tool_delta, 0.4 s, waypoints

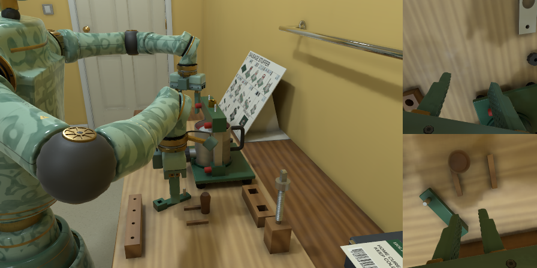R -66 416 618, 0 100 0, 16 0 -99, 25. L -47 346 1027, 0 100 0, 93 0 -36, 52. Base. Camera 485, 0 39 92, 100 1 0

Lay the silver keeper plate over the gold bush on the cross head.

R500500500 L630576554500499460500 B500500500
